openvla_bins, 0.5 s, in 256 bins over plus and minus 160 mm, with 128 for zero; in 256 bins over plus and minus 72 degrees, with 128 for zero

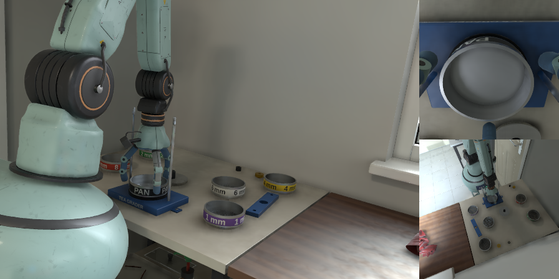R -159 105 1059, -9 97 24, -41 -25 88, 116, tips 0 -68 147, 56 33 147, -56 33 147. Base. Camera 1168, 10 -97 -23

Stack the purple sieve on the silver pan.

136 46 107 128 128 128 208 128 129 128 128 128 128 128 128 128 128 128 128
